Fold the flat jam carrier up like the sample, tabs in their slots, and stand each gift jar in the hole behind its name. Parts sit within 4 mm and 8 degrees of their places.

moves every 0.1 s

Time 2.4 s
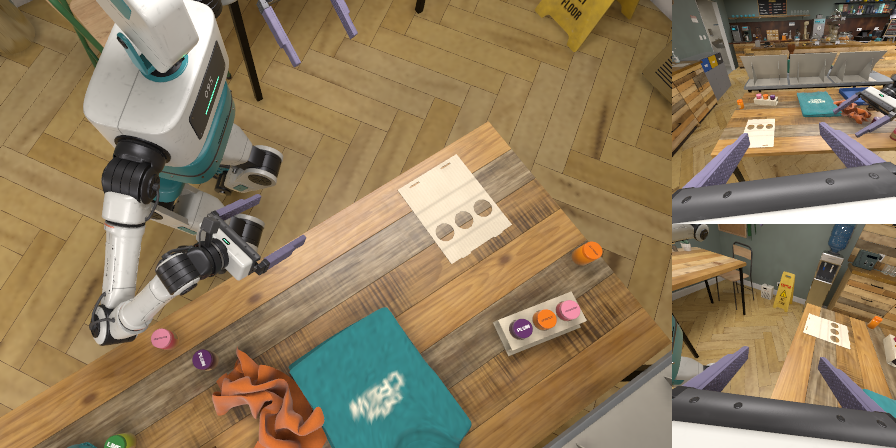C573 R469757334560556557572494431128e380774280 L494715410548544424418490443128e479735515

hold
B501500497
B503500489
B506500478
B509500468
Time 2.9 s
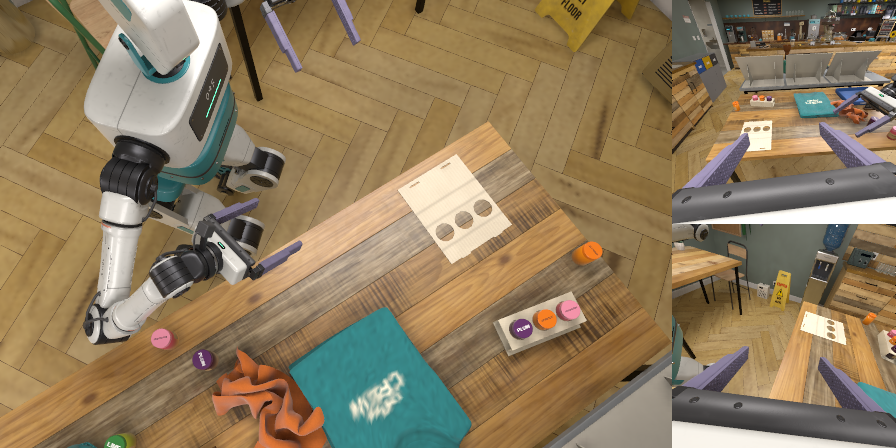C573 R467757330562556555569494427128e376774280 L496715405544544422416490447128e484735512

R500500499 L500500499 B511499458
L500500499 B513499449
B515499441
B517499435
B519499430
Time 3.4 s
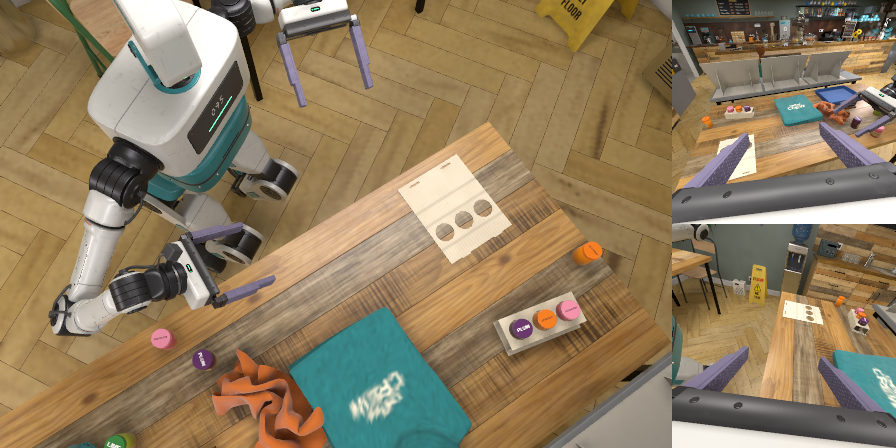C573 R455757313573556540551494414128e357774284 L500715379526544414406490467128e510735488

R499500500 L500500499 B520499426
B520499424
B520499423
B520498424
B520498427
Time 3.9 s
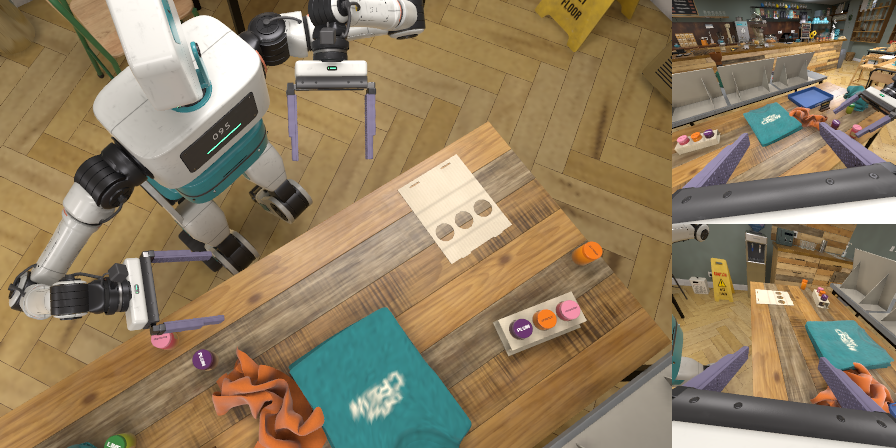C573 R435757295581556517524494403128e333775296 L497715345499544410401490496128e538735447

R500501499 B519499431
B517499436
B515499443
B513499451
B510500459
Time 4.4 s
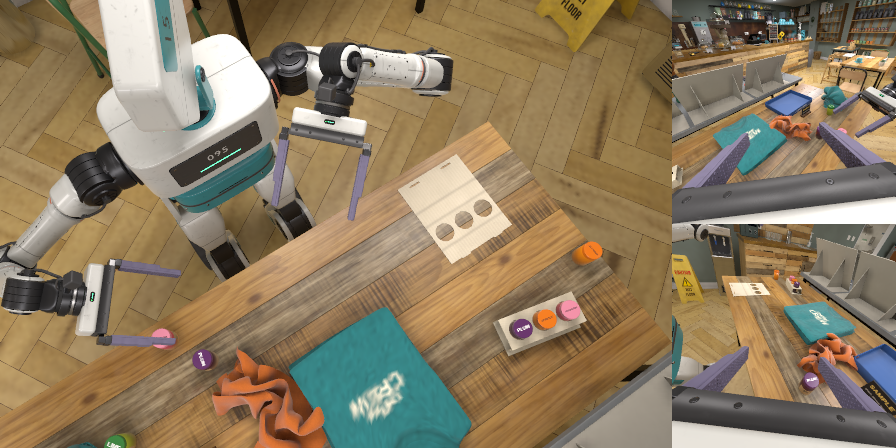C573 R416757286583556498502494400128e316775311 L488715321479544413402490518128e551735409

R501500501 B508500469
B505500480
R501500500 L501500501 B503500491
hold
hold
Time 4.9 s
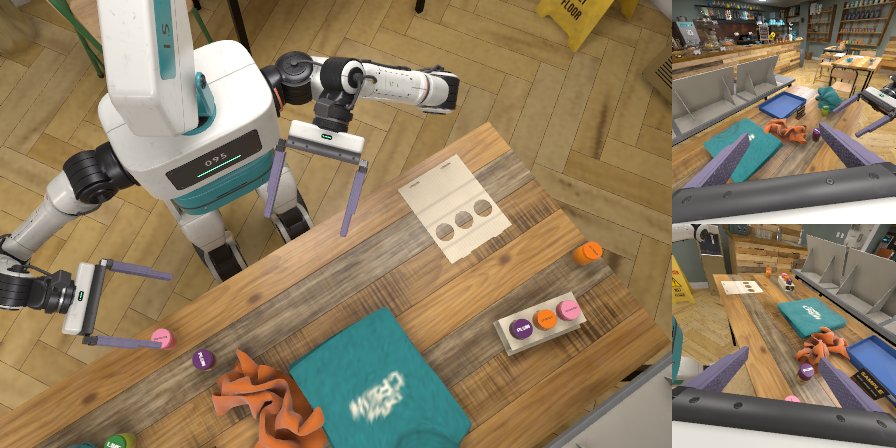C573 R412757285583556494496494400128e312774315 L485715316475544414403490523128e553735398

hold
hold
R504497501508501498500 L514512504505497500493
R507494502515502496500 L527524507510494501486
R508492502517503496500 L532528509511494502500
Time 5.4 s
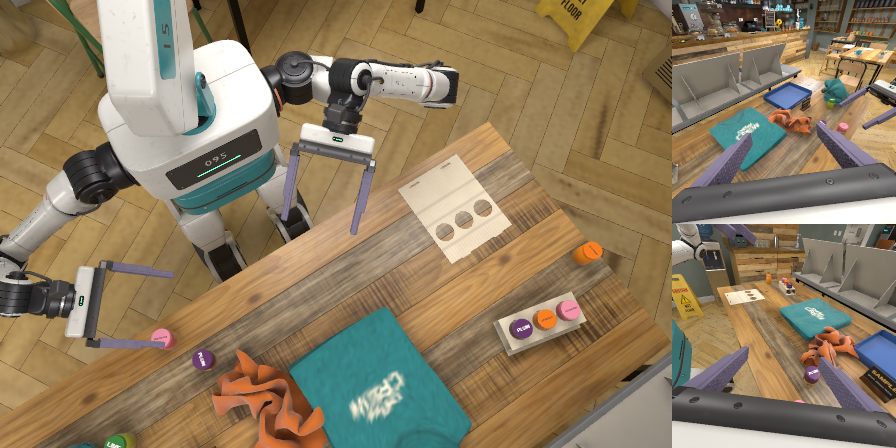C573 R414756285585553500494509401128e312773314 L493722318479551417402487516114e554737402

R508492501518503495500 L532528509511494501489
R508493502518502495500 L532528509512493500500
R508492501517503495500 L531529509512493501494
R508491501517503495500 L531528509512493501500
R508492502518503495500 L531527509512493501493
